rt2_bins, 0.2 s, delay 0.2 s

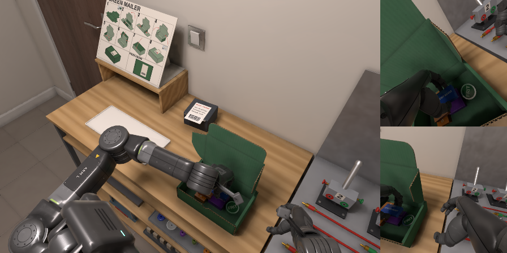R 553 -236 941, -1 50 -87, 100 -4 -4, 52, tips 15 13 124, 24 81 125, 6 80 125, -10 40 66, -21 39 60. L 560 -44 893, 0 1 -100, -100 -4 0, 31, tips 14 -23 124, 24 -69 125, 6 -69 125, -10 -43 56, -22 -42 51. Base. Camera 142 -248 1686, 53 44 -73, 63 -77 0

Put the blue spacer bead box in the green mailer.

0 128 128 128 128 128 128 115 128 128 128 128 128 128 128 128 128 128 128 128 128 128 128 128 128 125 128 128 128 214 128 128 128 128 128 128 128 127 128 128 127 128 128 128 128 128 128 128
